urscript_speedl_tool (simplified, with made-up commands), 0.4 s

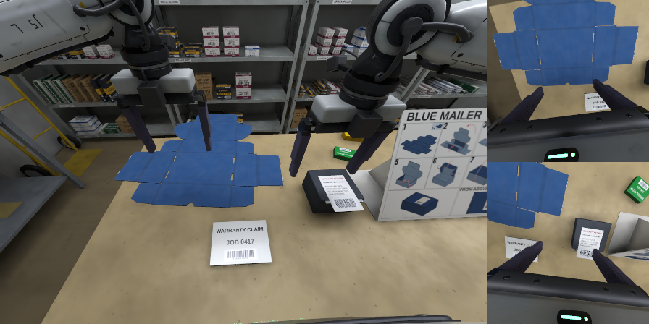R 184 280 252, 0 100 1, 100 0 6, 128. L -156 258 308, 0 100 1, 100 0 6, 128. Base. Camera 451, 0 72 70, 100 0 0

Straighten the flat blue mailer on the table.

right: speedl(in_tool([0.148, -0.209, 0.075, 0.04, 0.32, 0.08]), a=5)
right: rq_move(80)
left: speedl(in_tool([0.105, -0.169, 0.109, -0.02, 0.38, -0.15]), a=5)
left: rq_move(80)
set_base([0.001, 0.000, 0.000])
